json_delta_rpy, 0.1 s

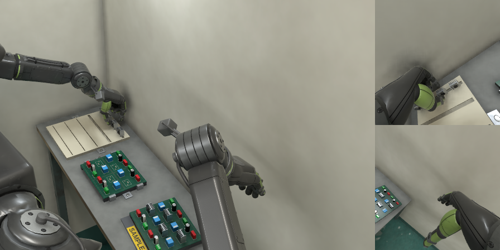R 411 -269 309, 0 0 -100, 100 0 0, 96, tips 15 -12 123, 21 106 124, 4 106 125, -13 107 122, -28 104 102. L 600 396 43, -1 0 -100, -99 14 1, 12, tips 15 -27 124, 16 -66 125, 6 -43 74, -10 -40 66, -21 -39 60. Base. Camera -88 -646 940, 57 57 -59, 73 -68 6

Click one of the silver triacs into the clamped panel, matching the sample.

{"left": {"position": {"x": -0.1, "y": -0.4, "z": -1.8}, "rotation": {"roll": 0.2, "pitch": 0.0, "yaw": -0.2}, "grip": 0.12}}
